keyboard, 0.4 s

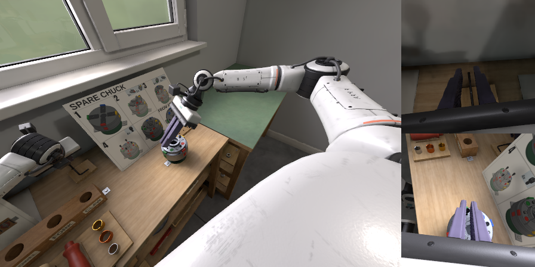R -134 380 327, -56 76 -31, -49 0 87, 9. L -540 457 294, -54 77 34, 53 0 85, 24. Base. Camera 506, 0 71 70, 100 0 0

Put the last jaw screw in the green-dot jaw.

R> f8 k1 x9
